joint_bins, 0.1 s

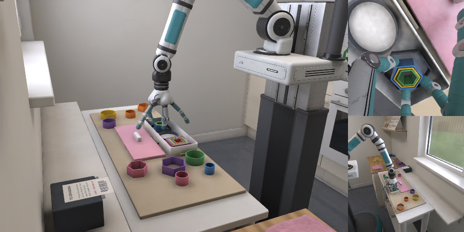R joints 18 45 116 2 18 71, 489 -132 44, 1 1 -100, -2 -100 -1, 49, tips 0 -33 147, 107 -34 134, 19 26 147, -19 26 147, -106 -35 134. Torso joints 776. Base. Camera 931 947 496, -40 -85 -34, -91 41 2

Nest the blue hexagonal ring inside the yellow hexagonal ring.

128 128 128 128 128 128 75 128 127 129 128 128 128 128 128 128 127 129 129 128 128 128 128 128 128 128
